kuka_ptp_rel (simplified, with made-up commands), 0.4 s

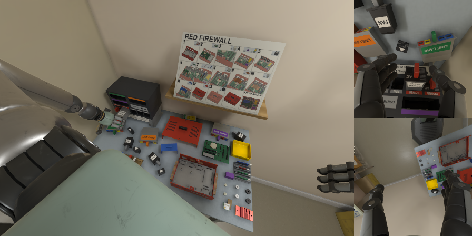R joints 152 53 -126 131 -81 37 70, 383 -271 1329, 0 0 -100, 0 100 0, 126, tips 0 -75 145, 23 74 147, 0 74 147, -23 74 147. L joints 2 110 -68 105 1 -2 21, 325 648 1003, 42 10 -90, -25 97 -1, 70, tips 0 45 145, 23 -43 147, 0 -43 147, -23 -43 147. Torso joints 930. Base. Camera 117 44 1653, 54 36 -76, 56 -83 0

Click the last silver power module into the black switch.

L: PTP_REL {A1 -0.24, A2 -0.29, A3 -5.28, A4 4.17, A5 11.09, A6 -3.50, A7 -7.82}
